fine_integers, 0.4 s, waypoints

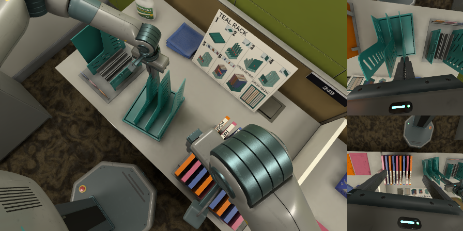R 490 -180 608, 0 0 -100, 0 100 0, 128. L 615 241 247, -1 2 -100, -36 93 2, 3. Camera 413 -141 1139, 17 21 -96, 77 -63 0
49026,-18005,60787,-3,-31398,7,12800,61544,24051,24666,5725,-30856,-356,331

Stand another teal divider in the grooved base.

49055,-18008,60781,-2,-31404,3,12800,61532,24045,24558,5722,-30846,-363,2431
